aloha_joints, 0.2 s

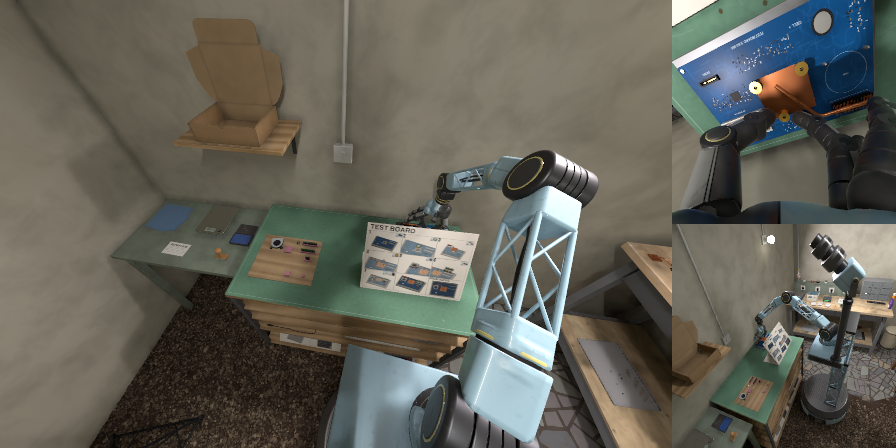R joints 16 61 22 76 -26 48 -59, 865 -41 887, 0 1 -100, 31 95 1, 22, tips 0 -23 176, 30 111 167, 0 21 178, -30 111 168. Torso joints 591. Base. Head 15 48. Camera 16 224 1741, 65 17 -74, 26 -97 0
[0.284, 1.059, 0.392, 1.328, -0.448, 0.842, -1.026, 0.14, 0.000, -0.023, 0.176, 0.030, 0.111, 0.167, 0.000, 0.021, 0.178, -0.030, 0.111, 0.168, 0.591, 0.000, 0.000, 0.000, 0.260, 0.836]

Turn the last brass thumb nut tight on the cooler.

[0.314, 1.070, 0.447, 1.326, -0.509, 0.863, -1.243, 0.14, 0.000, -0.024, 0.176, 0.030, 0.123, 0.158, 0.000, 0.021, 0.177, -0.030, 0.123, 0.159, 0.591, 0.000, 0.000, 0.000, 0.260, 0.836]
